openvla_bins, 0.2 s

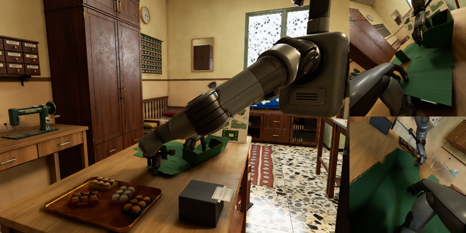R 119 196 1216, -5 98 19, -78 8 -62, 96, tips 17 -12 121, 29 106 123, 6 107 125, -18 107 121. L -84 243 1001, -1 93 38, 3 38 -93, 21, tips 17 -20 108, 26 -72 109, 6 -43 75, -13 -40 67. Camera 400, -1 -99 -15

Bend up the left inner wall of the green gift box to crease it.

128 128 128 128 128 128 231 128 128 128 128 128 128 128 128 128 128 128 128 134 122 133 128 128 128 56 128 128 128 128 128 128 128 128 128 128 128 128
